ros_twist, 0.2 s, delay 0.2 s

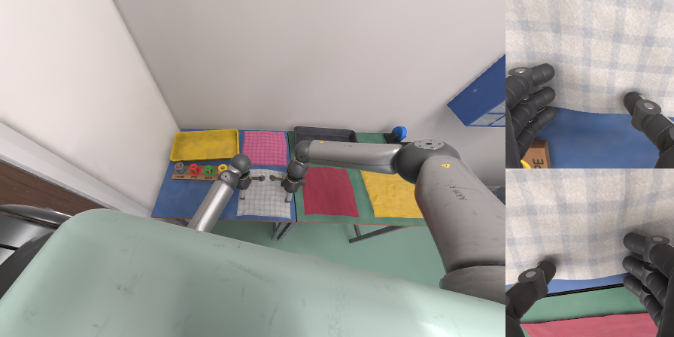R 480 -77 18, 1 0 -100, 100 9 1, 63, tips 0 -42 145, 23 39 146, 0 39 146, -23 41 147. L 448 133 18, 1 0 -100, -99 -14 -1, 65, tips 0 42 145, 23 -40 147, 0 -41 147, -23 -40 147. Base. Camera 120 15 779, 51 11 -85, 22 -98 0

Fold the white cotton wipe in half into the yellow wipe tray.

right_twist: {linear: {x: 0.004, y: -0.001, z: 0.009}, angular: {x: 0.00, y: 0.00, z: 0.00}}
right_gripper: {position: 0.053}
right_thumb: {thumb_x: 0.000, thumb_y: 0.030, thumb_z: 0.000}
right_index: {index_x: 0.000, index_y: -0.039, index_z: -0.003}
right_middle: {middle_x: 0.000, middle_y: -0.039, middle_z: -0.003}
right_ring: {ring_x: 0.000, ring_y: -0.029, ring_z: 0.000}
left_twist: {linear: {x: 0.000, y: 0.001, z: 0.004}, angular: {x: 0.00, y: 0.00, z: 0.00}}
left_gripper: {position: 0.054}
left_thumb: {thumb_x: 0.000, thumb_y: -0.032, thumb_z: -0.001}
left_index: {index_x: 0.000, index_y: 0.032, index_z: -0.001}
left_middle: {middle_x: 0.000, middle_y: 0.029, middle_z: -0.001}
left_ring: {ring_x: 0.000, ring_y: 0.031, ring_z: 0.000}
cmd_vel: {linear: {x: 0.000, y: 0.000}, angular: {z: 0.00}}
